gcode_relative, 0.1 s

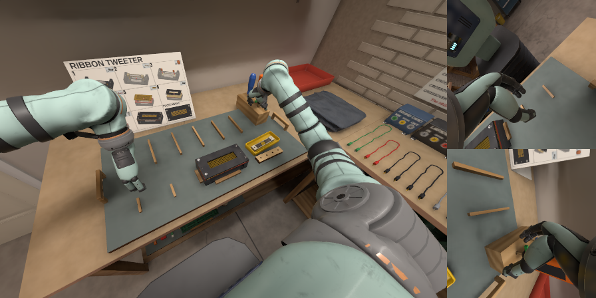R 534 -497 135, -4 -49 -87, 96 23 -17, 66, tips 13 0 105, 18 78 106, 3 78 105. L 412 36 138, 24 0 -97, 97 0 24, 37, tips 13 -15 104, 18 -64 105, 3 -65 106. Base. Camera 134 -45 515, 52 -37 -77, -51 -86 7

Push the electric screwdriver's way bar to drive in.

T1 G91 G1 X0.0 Y0.0 Z0.0 A0.0 B0.0 C0.0 S65.5
